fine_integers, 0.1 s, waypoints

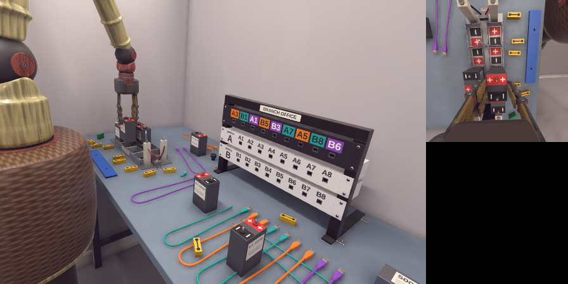R 472 219 146, 0 0 -100, -98 17 0, 46. Base. Camera -89 -748 440, 73 60 -33, 65 -75 9
47213,21865,14610,-20193,24058,27,4628,0,0,0

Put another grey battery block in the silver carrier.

47223,21842,14477,-20185,24046,22,3347,64,7,-1
